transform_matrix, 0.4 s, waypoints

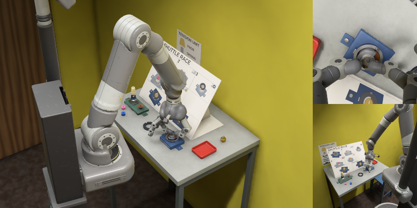R 411 147 898, 1 -2 -100, -70 71 -2, 10, tips 0 -18 158, 30 95 176, 0 15 160, -30 95 176. Camera -224 -1346 2263, 28 75 -60, 94 -35 0
matrix: -0.710 -0.704 0.014 0.411 -0.704 0.710 -0.017 0.147 0.002 -0.022 -1.000 0.898; gripper: 0.010; thumb: 0.000 -0.018 0.158; index: 0.030 0.095 0.176; middle: 0.000 0.015 0.160; ring: -0.030 0.095 0.176

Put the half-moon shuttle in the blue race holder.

matrix: -0.711 -0.703 0.015 0.411 -0.704 0.710 -0.017 0.147 0.002 -0.023 -1.000 0.890; gripper: 0.000; thumb: 0.000 -0.012 0.155; index: 0.030 0.096 0.175; middle: 0.000 0.005 0.155; ring: -0.030 0.096 0.175
